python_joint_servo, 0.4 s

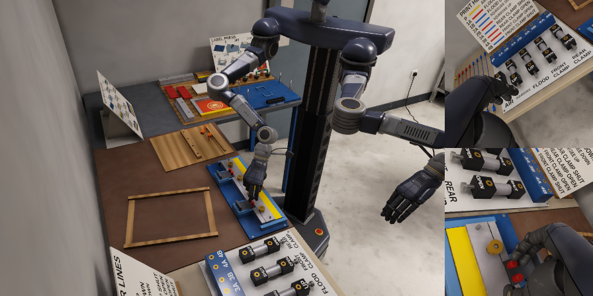R joints 0 69 -108 76 33 -59 84, 489 96 89, -1 -1 -100, 96 28 -1, 33, tips 15 23 124, 23 71 125, 6 71 125, -10 40 66, -21 39 60. L joints 26 87 90 72 -54 -107 -116, 401 560 273, 0 0 -100, -92 38 0, 96, tips 15 12 123, 21 -106 124, 4 -106 125, -13 -107 122, -28 -104 102. Torso joints 733. Base. Camera 1257 632 1014, -58 -55 -60, -68 73 -1
right.servo_j([0.006, 1.207, -1.883, 1.324, 0.577, -1.030, 1.463])
right.gripper.move(0.033)
right.move_thumb(0.015, 0.023, 0.124)
right.move_index(0.023, 0.071, 0.125)
right.move_middle(0.006, 0.071, 0.125)
right.move_ring(-0.010, 0.040, 0.066)
right.move_little(-0.021, 0.039, 0.060)
left.servo_j([0.448, 1.514, 1.572, 1.255, -0.944, -1.864, -2.017])
left.gripper.move(0.096)
left.move_thumb(0.015, 0.012, 0.123)
left.move_index(0.021, -0.106, 0.124)
left.move_middle(0.004, -0.106, 0.125)
left.move_ring(-0.013, -0.107, 0.122)
left.move_little(-0.028, -0.104, 0.102)
torso.move(0.733)
base.move(0.000, 0.000, 0.000)

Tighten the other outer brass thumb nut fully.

right.servo_j([-0.100, 1.210, -1.873, 1.118, 0.684, -0.800, 1.220])
right.gripper.move(0.034)
left.servo_j([0.446, 1.515, 1.571, 1.259, -0.945, -1.866, -2.017])
